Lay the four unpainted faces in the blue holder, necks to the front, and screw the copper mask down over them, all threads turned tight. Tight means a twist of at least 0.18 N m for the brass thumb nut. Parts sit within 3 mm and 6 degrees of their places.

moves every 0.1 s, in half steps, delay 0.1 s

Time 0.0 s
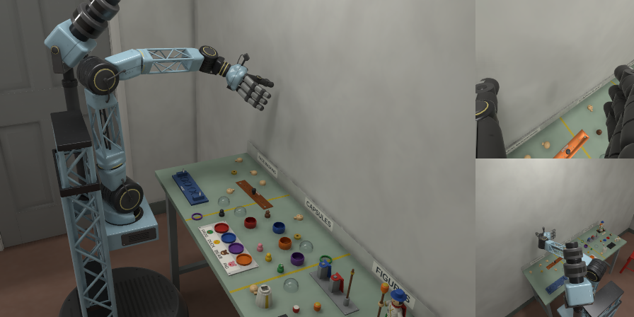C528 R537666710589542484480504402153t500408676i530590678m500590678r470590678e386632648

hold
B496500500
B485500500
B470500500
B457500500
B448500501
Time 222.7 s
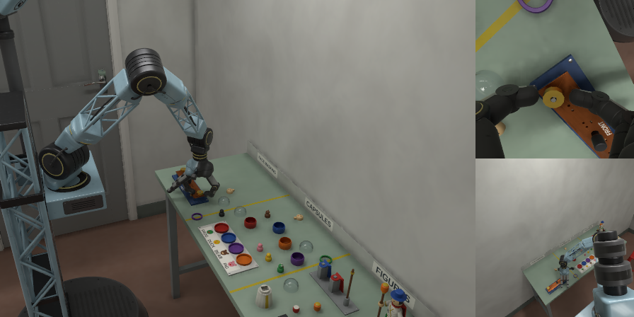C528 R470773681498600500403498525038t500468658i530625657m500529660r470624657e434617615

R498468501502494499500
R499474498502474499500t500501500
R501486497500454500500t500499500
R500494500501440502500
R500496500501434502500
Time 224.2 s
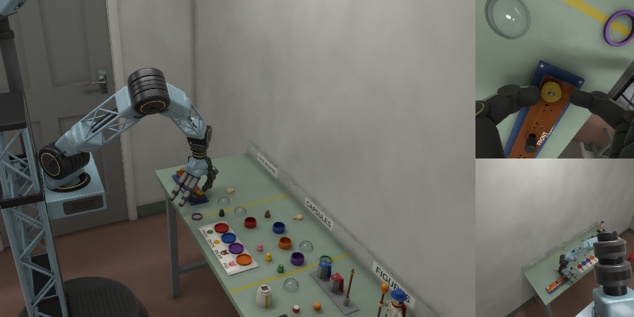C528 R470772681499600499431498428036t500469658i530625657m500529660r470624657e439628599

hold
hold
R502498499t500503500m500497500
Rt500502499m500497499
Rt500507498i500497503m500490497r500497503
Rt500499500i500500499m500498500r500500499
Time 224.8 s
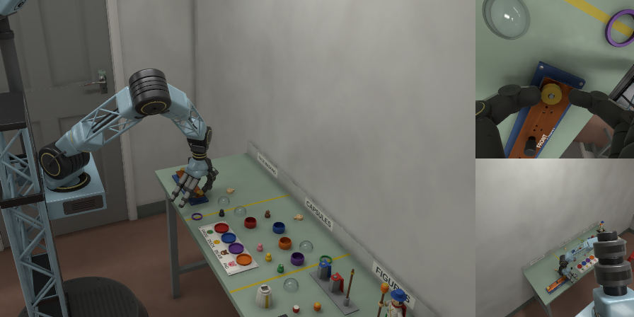C528 R470772681499600499431498428033t500471658i530625657m500527660r470624657e439628599

Rt500503499i500499501m500495499r500499501
Rt500506498i500496503m500492497r500496503
R500502500t500508497i500492506m500490496r500492506
Rt500501501i500501499m500504502r500502498
R499504498i500505496m500508504
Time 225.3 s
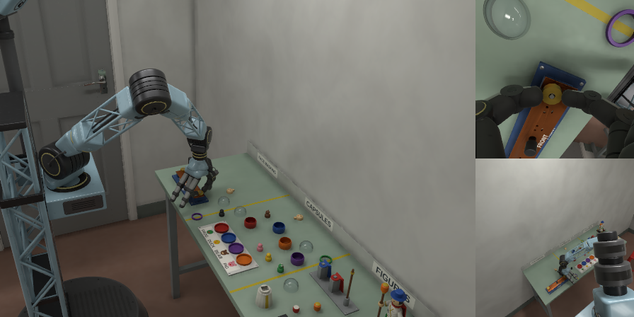C528 R470773681499600499431498428021t500473657i530620661m500518657r470620661e439629599

Rm500506504
R499504498t500506498i500499501m500490497r500499501
Rt500513494i500495505m500478489r500493506
Rt500518491i500492507m500472484
Ri500492506m500478487r500492506
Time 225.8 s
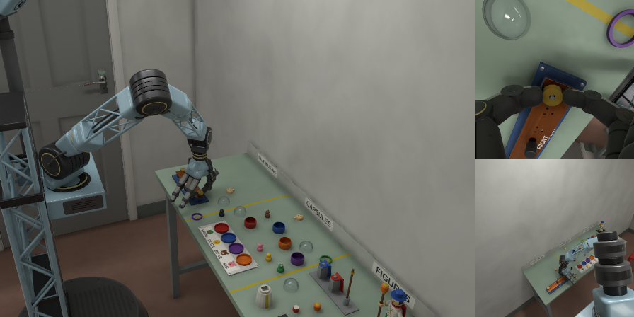C528 R470773681499600499431498428021t500474658i530622659m500518658r470622659e440629599

R499500498500508500500t500518492i500490507m500477488r500492506
R499500498500520500500i500492506r500492506
R499498498500528500500i500492505r500492505
R497500499500530500500i500492505m500477487r500492505
R497500499500524500500t500517491i500495503m500477486r500492505
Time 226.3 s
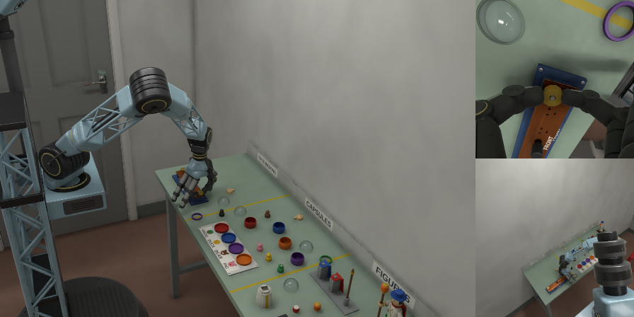C528 R470773681498600499422498437019t500475658i530610669m500517659r470610668e439628601

R498500497i500494503r500492505
Ri500495503r500492504
hold
Ri500496502
R498500497500508500500r500496501
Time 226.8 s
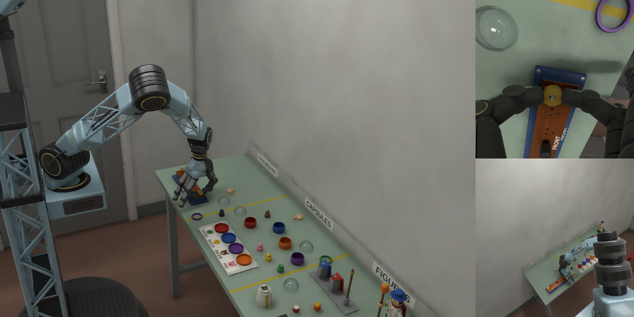C528 R470773681498600499416498445019t500475658i530601674m500517659r470598675e438626602

R499500498500520500500
R499500498500526500500i500498501
R498500497500528500500
R498500497500522500500
hold
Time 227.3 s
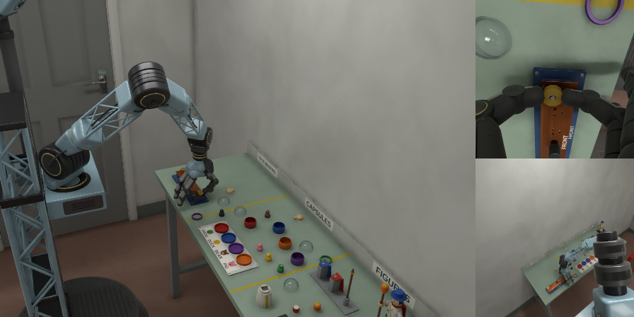C528 R470773681498600500409498460019t500475658i530598676m500518659r470594676e437625604

R498500497500504500500
hold
Rt500516492i500499500m500478487
Rt500508497m500488495
Rt500499500i500501500m500499500
Ri500501500m500500501
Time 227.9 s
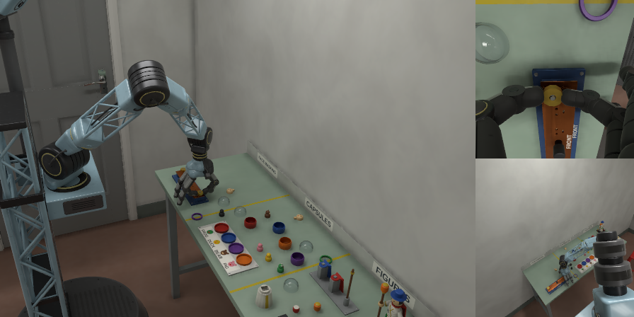C528 R470773681498600499407498464020t500474658i530596676m500518659r470594676e437624605

Rm500501500
Rt500500499
Rt500500499i500501499m500502499r500502499
Rt500496500i500505497m500506499r500506498
Rt500494500i500515491m500510500r500517491
Rt500494500i500519488m500508501r500520489
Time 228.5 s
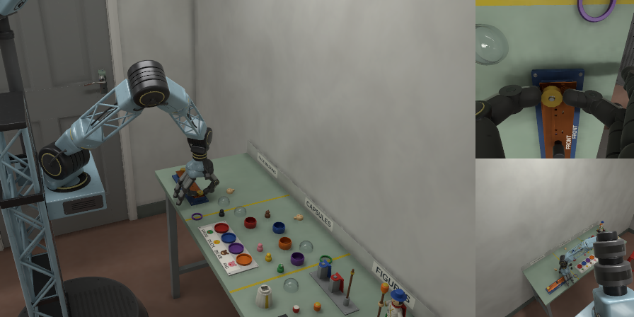C528 R470773681498600499407498464028t500471658i530599674m500522659r470598675e437624605

Rt500496500i500516489r500519488
Rt500501500i500514489r500514490
Ri500510492r500510492
Rt500503500
hold
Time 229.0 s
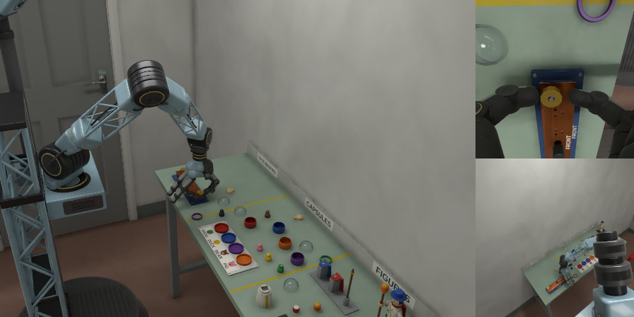C528 R470773681498600499407498464037t500468658i530622659m500528660r470622660e437624605

Rr500502498
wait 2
R500498500502472499500
R501498502502442499500
R502496499500432500500
R502496499500436500500
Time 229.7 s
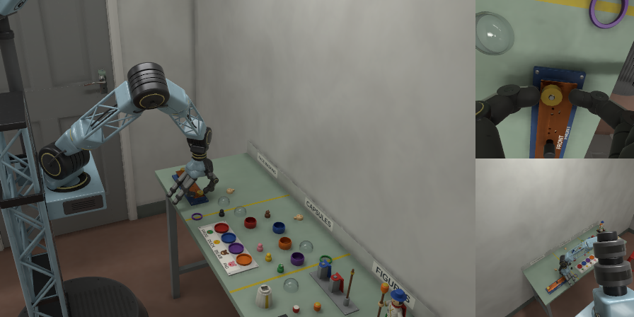C528 R470773681499600500416499446036t500469658i530624657m500528660r470625657e438626602

R500498500500460500500
hold
hold
hold
Rt500502500m500499500
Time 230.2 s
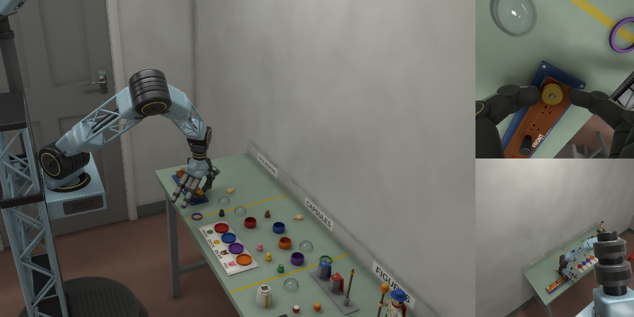C528 R470772681499600499436499423036t500469658i530624657m500528660r470625657e439629599

Rt500501500
Rt500504499i500498502m500494498r500497502
Rt500501500i500501500m500499500r500501500
Rm500498500
Rt500505498i500498502m500493497r500497503
Rt500509496i500493506m500487494r500493506
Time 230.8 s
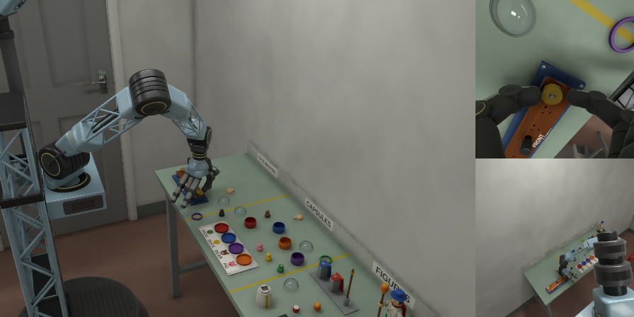C528 R470772681499600499436499423031t500471658i530624657m500525659r470625657e439629599

Ri500490508
Rt500500501i500503497m500505503r500503497
R499502498i500506495m500508505
R499504498m500508505
Rt500500501
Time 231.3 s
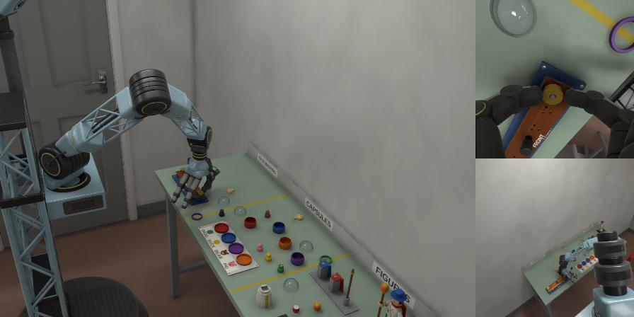C528 R470773681499600499436499423029t500472658i530623658m500524660r470623658e439629599

R499504498m500501500
Rt500502500m500497499
Rm500493499
Rt500501499m500494499
Rm500494500
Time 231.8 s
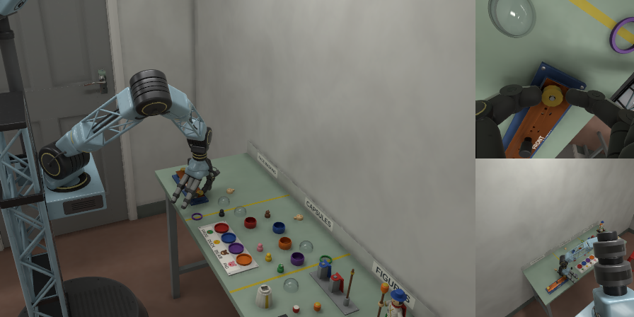C528 R470773681499600499436499423028t500472658i530625657m500523660r470624657e439629599

Rm500495500
Rm500495500
Rt500506497i500498501m500491495r500497503
Rt500513494i500495504m500482489r500495504
R500500500500502500500t500518491i500493506m500475483r500493506
R500498500500510500500i500492506m500476485r500492506
R498498501500522500500t500518492i500492506m500475485r500492506
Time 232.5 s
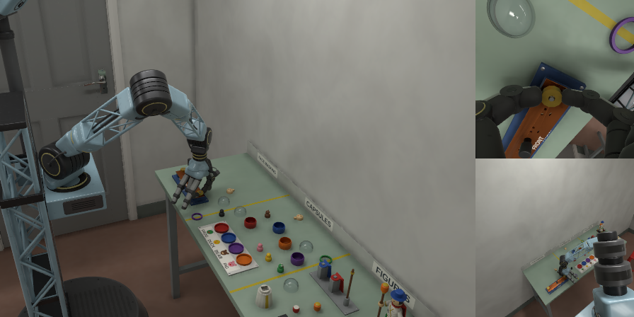C528 R470773680499600499436499423022t500473657i530621660m500518659r470620660e440629599

R498498501500530500500i500492506r500492506e497492507
R498498501500536500500i500492505r500492505
R498498501500538500500i500492505r500492505
R499498503500538500500i500492505r500492505
R499498503500538500500i500492505r500492505
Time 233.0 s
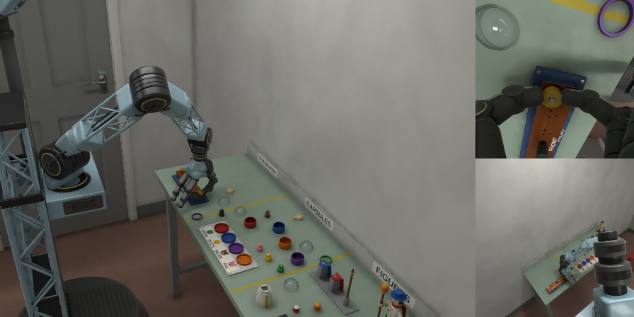C528 R470773681498600500417498444019t500474657i530608669m500517659r470609669e439627602

R500498500500540500500i500492505r500492504
R500498500500540500500i500493504r500491504
R500498500500538500500
R500498500500538500500
R500498500499538498500
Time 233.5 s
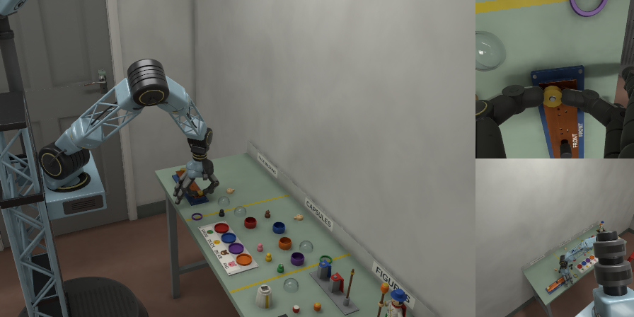C528 R470773681498600500403498477019t500475657i530598675m500517659r470597675e437623606

R500498500499534498500
R501498502500528500500
R501498502500518500500
R500498500500508500500
hold
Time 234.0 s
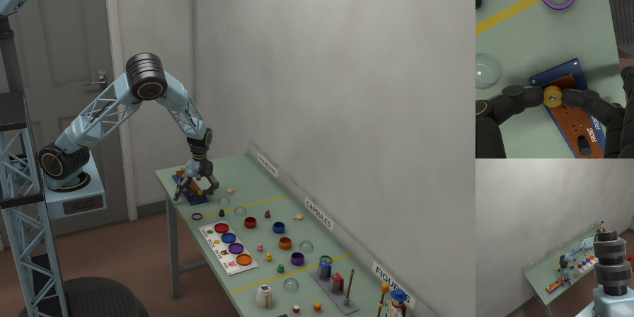C528 R470773681499600501400499503020t500475657i530598675m500517659r470596675e435620611

hold
R502498499500514500500
R500498500500526500500
R500498500500530500500
R500500500500528500500
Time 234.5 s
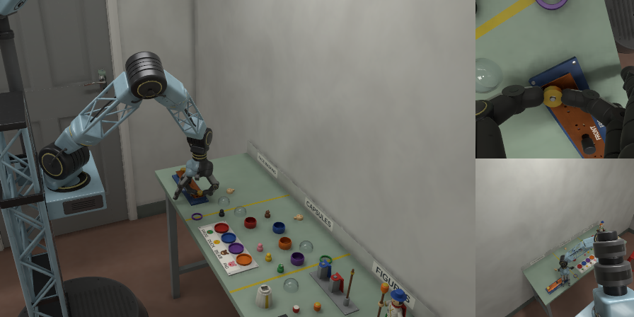C528 R470773681499600501401499512020t500475657i530598675m500517659r470596675e434619612

R502498499500520500500
hold
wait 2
Rt500509496m500486493
Rt500501500m500499500
R501500502t500499500m500499500
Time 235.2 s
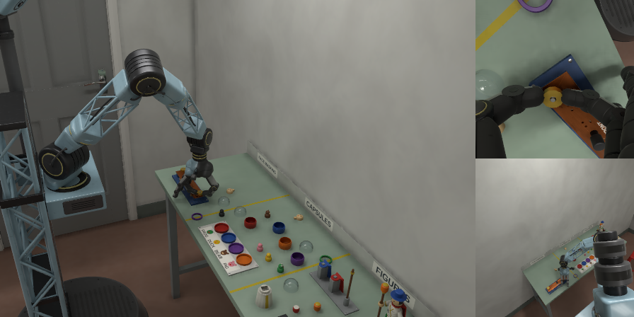C528 R470773681499600501403498525020t500475658i530598675m500518659r470596675e434618613

Rm500499500
Rt500499499m500499499
R501500502t500499499i500502499m500500499r500502499
Rt500495500i500503498m500504499r500504498
Rt500492501i500515491m500510499r500516492
Rt500494500i500516490m500511499r500519489
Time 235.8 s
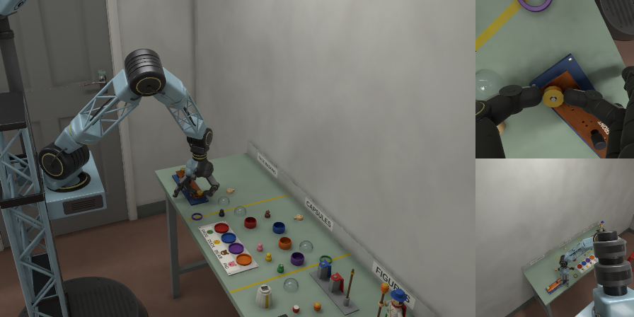C528 R470773681499600501403498525028t500471657i530600674m500522660r470598674e434618613

Rt500498500i500516490m500507500r500516490
Rt500501500i500514489m500501501r500514490
Rt500503500i500510492r500510493
Ri500507494r500508494
hold
